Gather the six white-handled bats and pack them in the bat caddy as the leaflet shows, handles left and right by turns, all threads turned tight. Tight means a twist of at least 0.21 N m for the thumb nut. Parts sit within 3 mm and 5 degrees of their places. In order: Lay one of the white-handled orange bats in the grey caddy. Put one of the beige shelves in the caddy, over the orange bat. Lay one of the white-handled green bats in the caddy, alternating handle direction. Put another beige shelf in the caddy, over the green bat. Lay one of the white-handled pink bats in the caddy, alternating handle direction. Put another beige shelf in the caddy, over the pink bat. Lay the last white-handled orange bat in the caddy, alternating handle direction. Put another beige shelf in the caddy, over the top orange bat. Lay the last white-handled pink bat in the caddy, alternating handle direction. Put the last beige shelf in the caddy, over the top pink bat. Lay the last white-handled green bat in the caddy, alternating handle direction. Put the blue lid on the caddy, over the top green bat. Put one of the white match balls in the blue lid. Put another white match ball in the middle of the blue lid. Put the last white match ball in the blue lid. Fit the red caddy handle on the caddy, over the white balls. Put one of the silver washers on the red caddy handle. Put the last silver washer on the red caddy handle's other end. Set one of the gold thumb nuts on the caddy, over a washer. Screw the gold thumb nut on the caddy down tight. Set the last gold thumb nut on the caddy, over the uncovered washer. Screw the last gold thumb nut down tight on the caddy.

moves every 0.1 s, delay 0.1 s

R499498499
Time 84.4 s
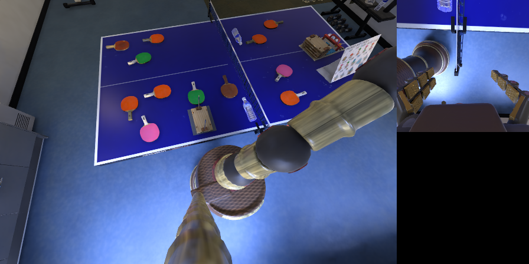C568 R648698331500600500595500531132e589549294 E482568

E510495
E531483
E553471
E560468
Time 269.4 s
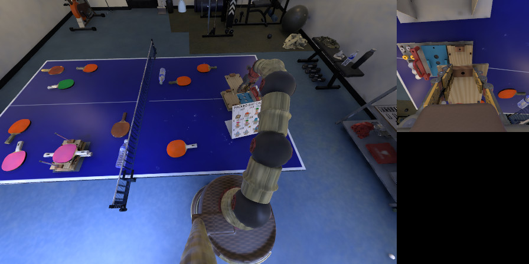C561 R587693455493595530403500476049e569586340 E497560

R489472491501492500500
R485480489500490500500
R483485489500487500500
R480490488500484500500
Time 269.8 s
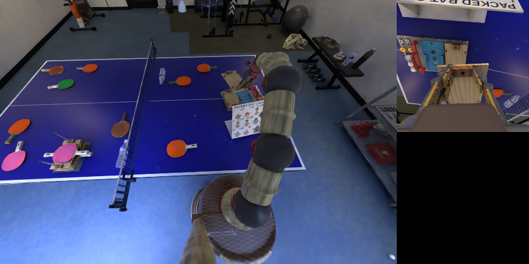C561 R582683452489595529407500463049e568578336 E497560

R477494486501481501500
R474496485501479501500
R472497483500477500500
R470496482500475500500
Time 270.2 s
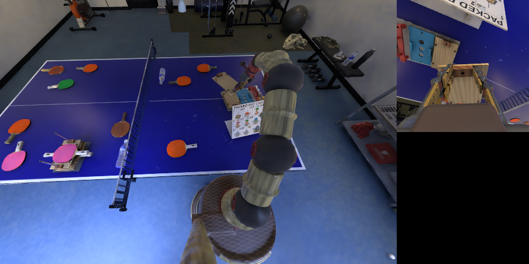C561 R572681446481595524422500437049e565574333 E497560

R468496481500473501500
R466496480500471501500
R465497479500470500500
R465497479500470500500
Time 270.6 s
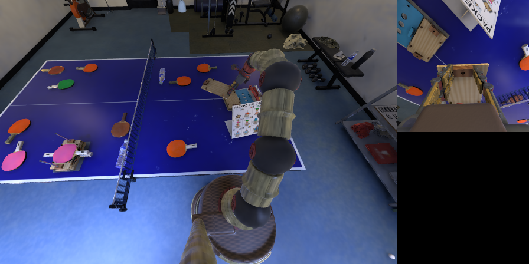C561 R558681438473595514455500411049e562572332 E497560

R465496479500471501500
R466496479500471501500
R466496479500470501500
R466497479500470501500
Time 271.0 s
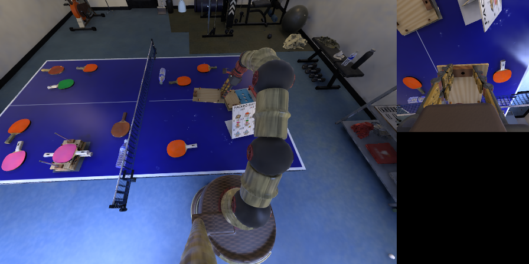C561 R544680430470595501498501400049e556571332 E497560

R466497479499471500500
R466497479499471500500
R466496479500470501500
R467496479500470501500
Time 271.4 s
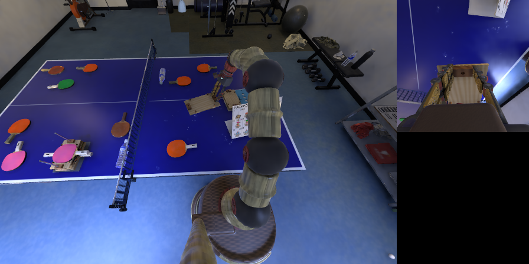C561 R529679421473595487542500409049e549570332 E497560

R467496479499471501500
R467497479499471501500
R468497480499472501500
R471496481500473500500
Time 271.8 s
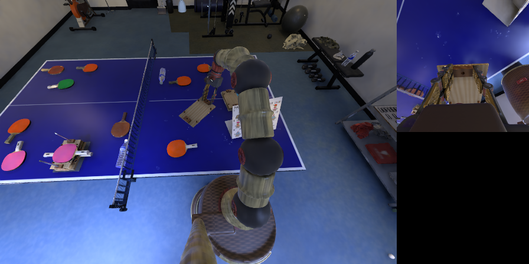C561 R515679413481595476578500437049e540570332 E497560

R473496482500475500500
R475496483499477501500
R478497485499479501500
R481497488499482501500
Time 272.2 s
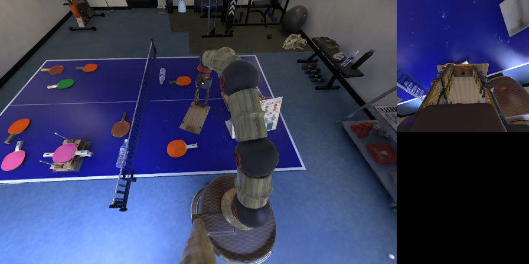C561 R503678406491595471595500470049e531569330 E497560

R483497488499484501500
R485497490499486501500
R487497491499488500500
R490497492499491500500
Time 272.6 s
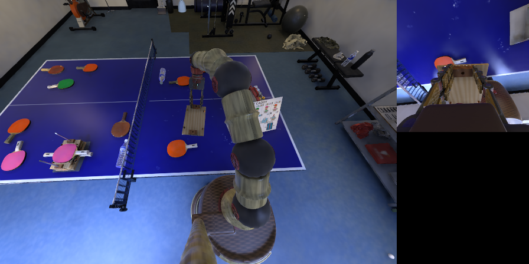C561 R495677401498595469600500493049e525569329 E497560

R493497494500493500500
R495497495500495501500
R497498496499496500500
R499498497499498500500
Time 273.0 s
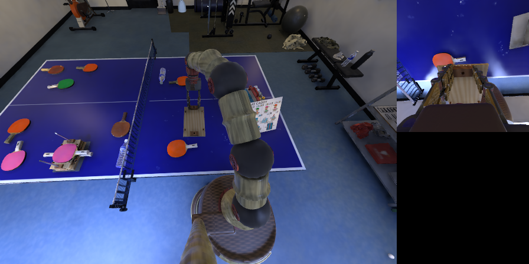C561 R492677399501595469600500504049e522569328 E497560

hold
hold
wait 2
R502498499
R503498499
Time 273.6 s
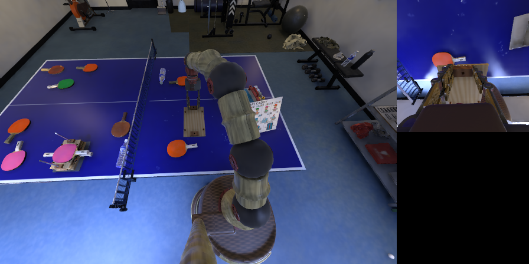C561 R492677399501595469600500505049e522569328 E497560

R504498499
hold
hold
hold
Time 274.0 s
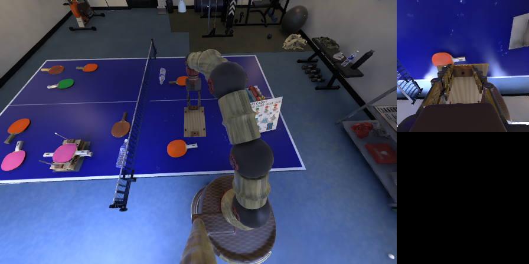C561 R492677399501595469600500505049e522569328 E497560

hold
B499503500
B498507500
B496512500
R499498498 B494516500
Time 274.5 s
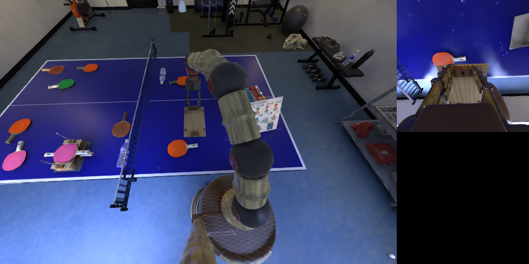C561 R492677399501595469600500505049e522569328 E497560

B492520500
B490524500
B489528501
B488532501
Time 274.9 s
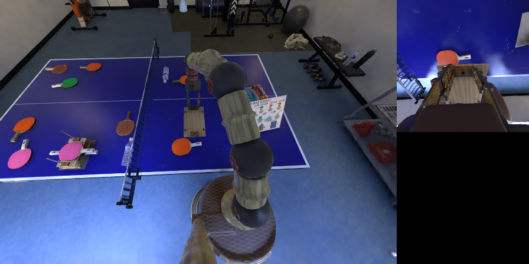C561 R492677399501595469600500505049e523569328 E497560

B487535500
B485539500
B484542501
B483544501
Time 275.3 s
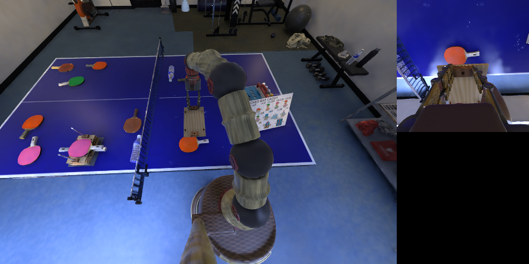C561 R492677399501595469600500505049e524569328 E497560

B482547500
B481549500
B480551501
B479553501
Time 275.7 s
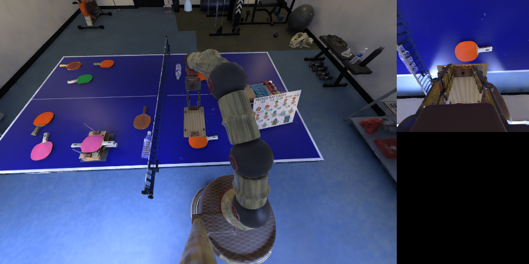C561 R492677399501595469600500505049e524569329 E497560

B479554500
B479555500
B479555501
B479555501
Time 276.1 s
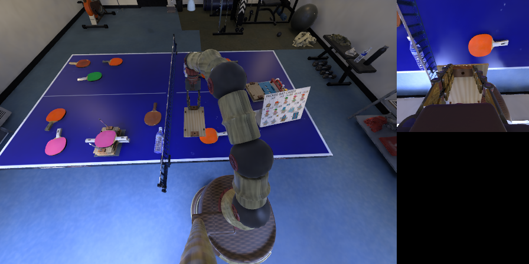C561 R492677399501595469600500505049e525569329 E497560

B479555501
B479555500
B479555500
B479554501
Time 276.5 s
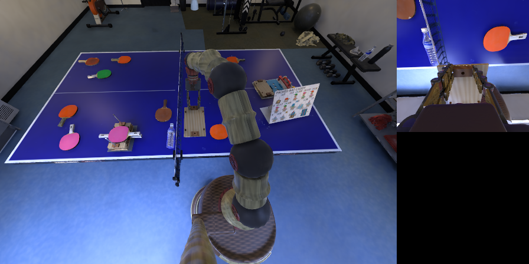C561 R492677399501595469600500505049e525569329 E497560

B480552501
B481549500
B482547500
B482545501
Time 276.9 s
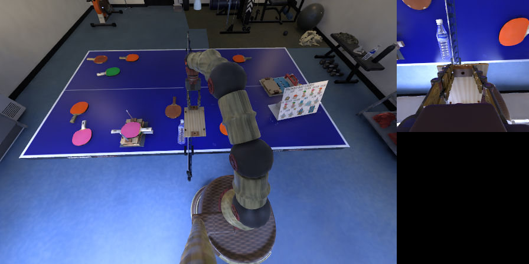C561 R493677399501595469600500505049e525569329 E497560

B483543501
B485540500
B486536500
B487533500
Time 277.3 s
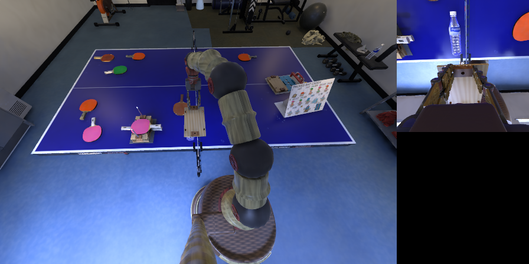C561 R493677400501595469600500505049e525569329 E497560

B489530500
B491526500
B492521500
B493517500
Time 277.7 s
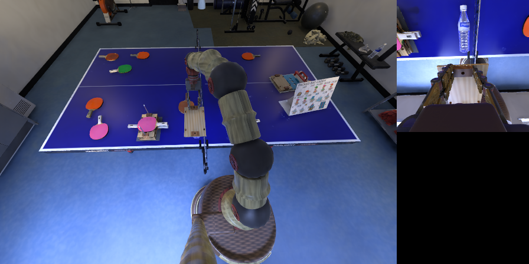C561 R493677400501595469600500505049e524569329 E497560

B495513501
B497509500
hold
B499505500
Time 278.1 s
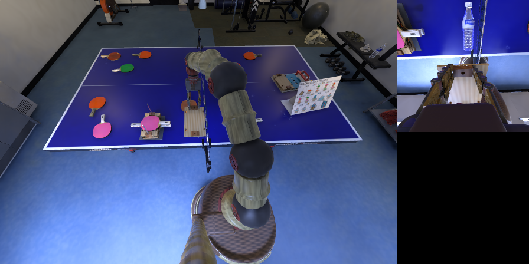C561 R493677400501595469600500505049e523569328 E497560

B500513501
B500525500
B500536500
B500545501
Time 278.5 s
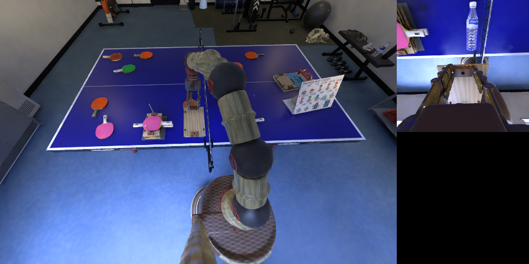C561 R491677399501595469600501505049e521570328 E497560

B500551501
B500555501
B500556501
B500553500
